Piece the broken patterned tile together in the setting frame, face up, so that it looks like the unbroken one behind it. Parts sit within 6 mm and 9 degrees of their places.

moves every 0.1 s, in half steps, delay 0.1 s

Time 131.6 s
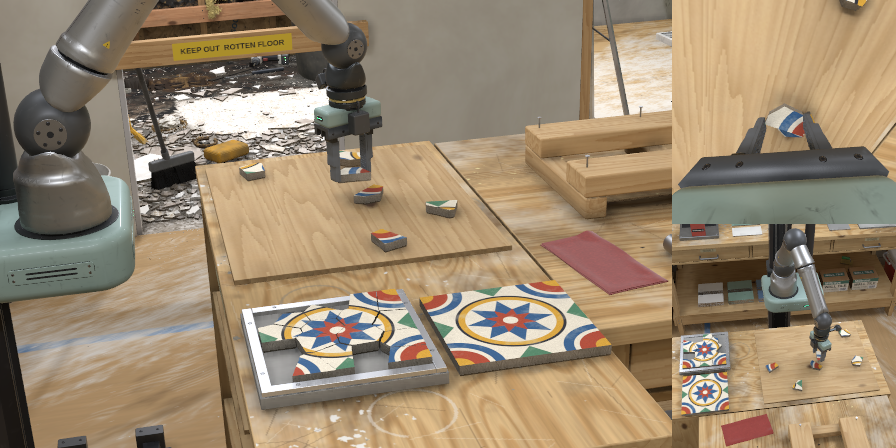C522 R499667712500600500589500545052e442547682

R478498380500594500500
R476498382500592502500
R476496382500592502500
R478496382498592500500
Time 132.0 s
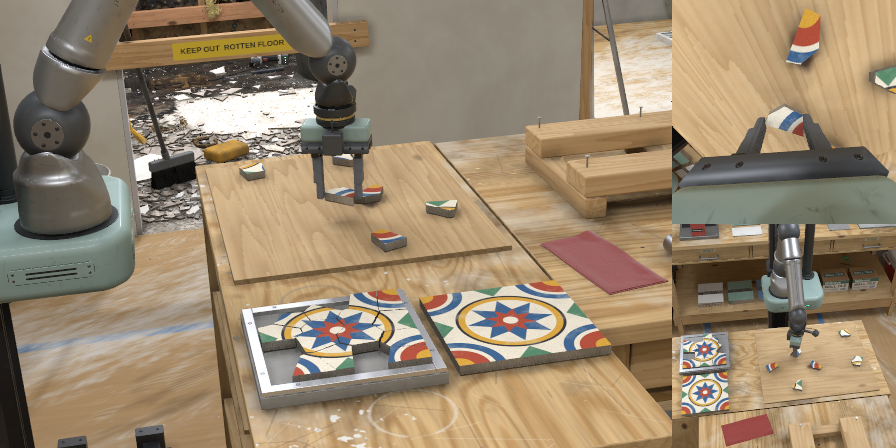C522 R494666686500600500597500474052e434541676

R476496382498594500500
R476498382500594500500
R476498382500592500500
R476496382500592502500e498500484
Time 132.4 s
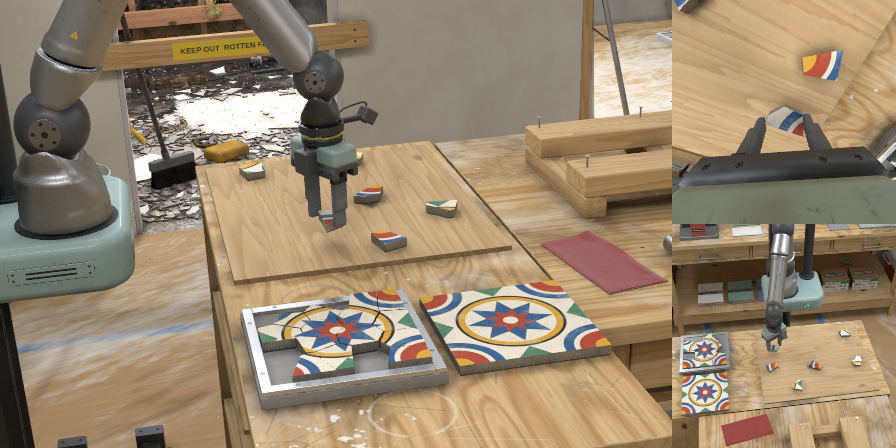C522 R489665659500600500555500416052e430539670

R476496384500594502500e504502482
R478498386498594500500e509504477
R476498382498594500500e514508474
R478498384500592500500e518512474
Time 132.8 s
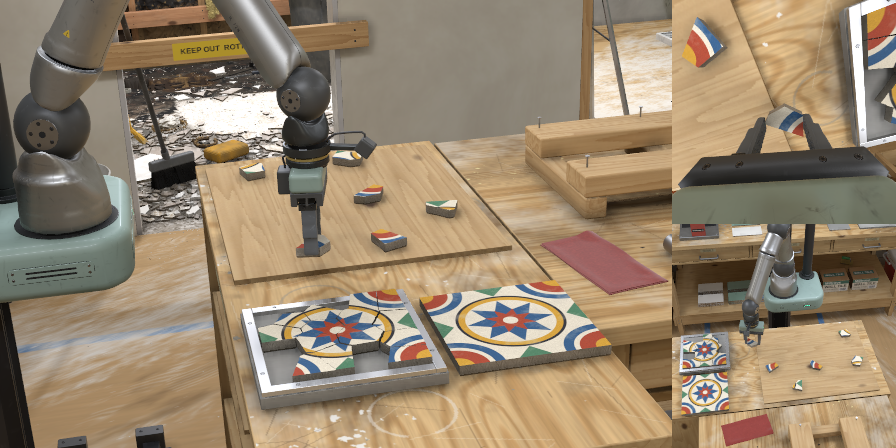C522 R484665637500600500494500400052e431539665

R477498388500588500500
R478498394500582500500
R482502409498562500500
R486504427498540500500
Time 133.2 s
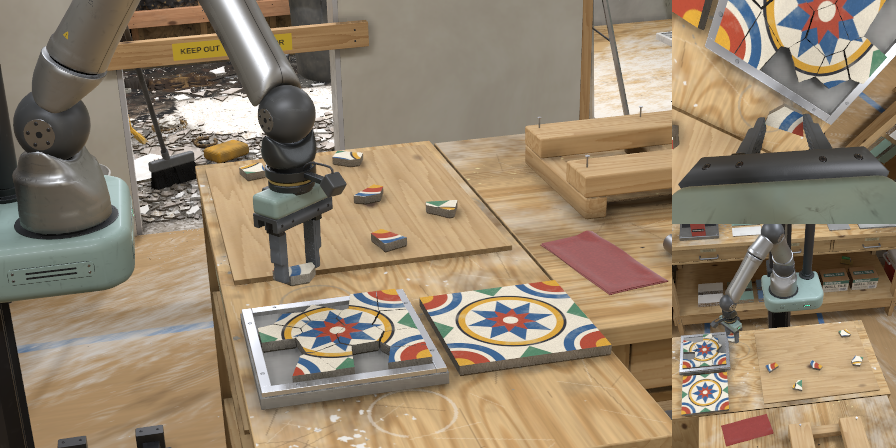C522 R479664609500600500428500430052e435542659

R491506452500520500500
R494508471500508500500
hold
hold
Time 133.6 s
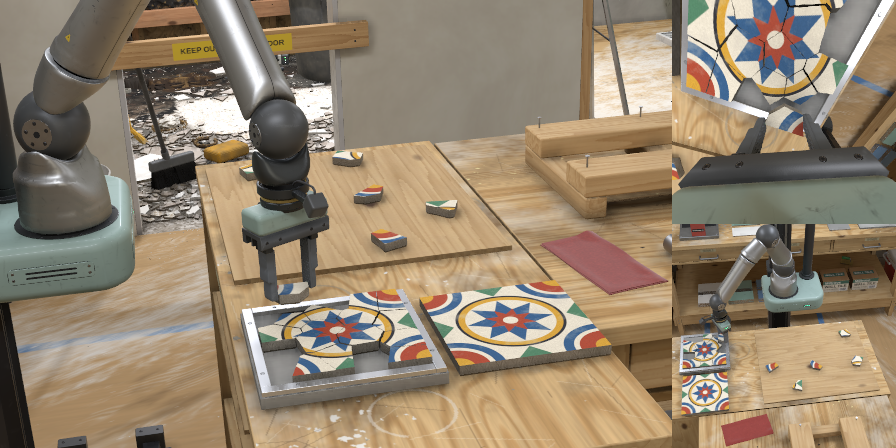C522 R477666600500600500419500441052e438545654

R500500500
hold
hold
hold
R500506500
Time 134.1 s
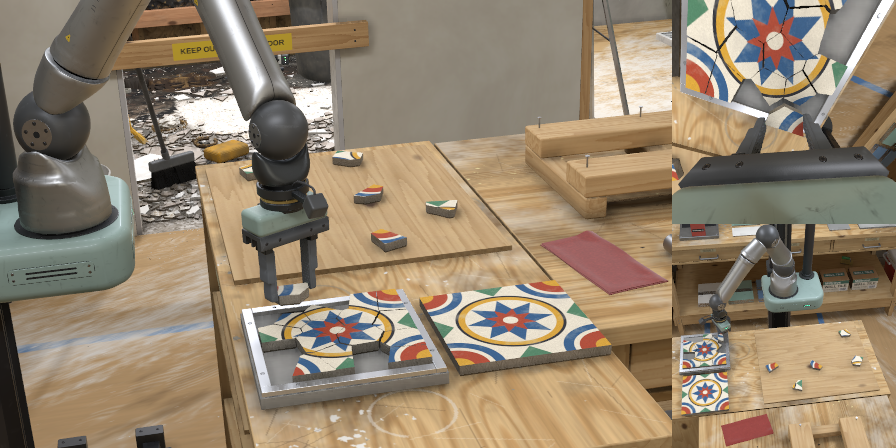C522 R477666599500600500419500441052e438545653

R500514500
R500516500
R502514500
R502512498
